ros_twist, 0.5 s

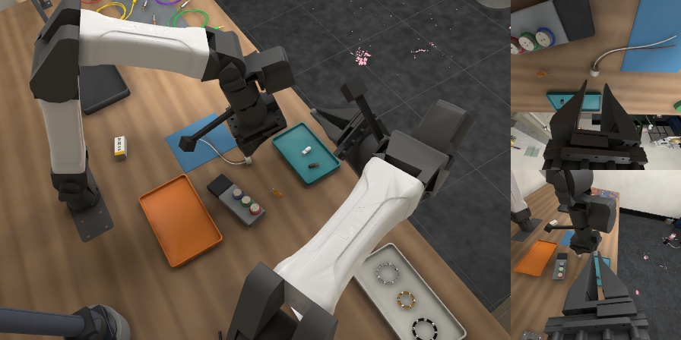R 477 37 249, -13 92 -36, 93 24 29, 8. L 398 187 52, 18 0 -98, 17 98 3, 30. Camera 225 -341 796, 18 52 -83, 86 -49 -12

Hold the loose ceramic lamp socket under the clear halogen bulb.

right_twist: {linear: {x: 0.000, y: 0.000, z: 0.000}, angular: {x: 0.00, y: 0.00, z: 0.00}}
right_gripper: {position: 0.005}
left_twist: {linear: {x: -0.012, y: -0.002, z: -0.049}, angular: {x: -0.04, y: 0.03, z: -0.02}}
left_gripper: {position: 0.030}
